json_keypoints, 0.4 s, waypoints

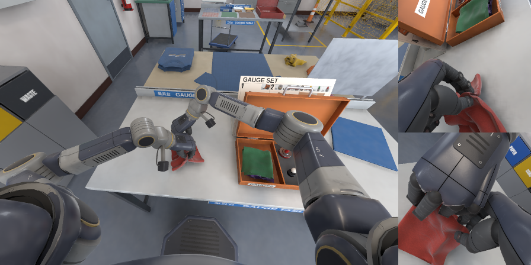R 460 111 84, -1 0 -100, -46 89 0, 1, tips 17 34 124, 25 50 125, 4 50 125, -10 43 56, -22 42 51. L 386 84 84, 7 3 -100, -42 91 0, 0, tips 15 -39 125, 25 -54 125, 8 -53 126, -10 -43 56, -22 -42 51. Base. Head 5 52. Camera 109 8 607, 61 5 -79, 9 -100 0
{"right": {"points": [460.5, 111.6, 204.4, 464.6, 102.4, 84.3, 455.1, 120.6, 84.4], "thumb": [16.8, 34.2, 124.2], "index": [25.0, 49.8, 125.1], "middle": [3.8, 49.8, 124.7], "ring": [-10.4, 43.0, 55.9], "little": [-21.8, 41.6, 51.3]}, "left": {"points": [377.4, 79.8, 204.0, 381.4, 92.7, 84.3, 389.8, 74.6, 84.3], "thumb": [14.6, -38.8, 125.4], "index": [24.9, -53.5, 125.3], "middle": [8.4, -53.2, 126.1], "ring": [-10.0, -43.3, 55.8], "little": [-21.9, -41.7, 50.8]}, "base": [0.0, 0.0, 0.000], "head": [0.088, 0.908]}

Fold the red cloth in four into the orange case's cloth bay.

{"right": {"points": [460.9, 111.4, 218.3, 464.7, 102.3, 98.3, 455.5, 120.0, 98.4], "thumb": [17.7, 57.3, 115.4], "index": [20.9, 39.1, 120.4], "middle": [5.3, 40.4, 118.8], "ring": [-10.6, 43.3, 55.6], "little": [-21.3, 41.5, 51.3]}, "left": {"points": [377.8, 79.7, 216.2, 381.7, 92.5, 96.5, 389.9, 74.3, 96.5], "thumb": [17.3, -66.2, 113.9], "index": [21.5, -42.7, 120.8], "middle": [5.4, -40.3, 119.5], "ring": [-10.4, -42.9, 55.9], "little": [-21.4, -41.5, 51.1]}, "base": [-0.1, 0.1, 0.000]}
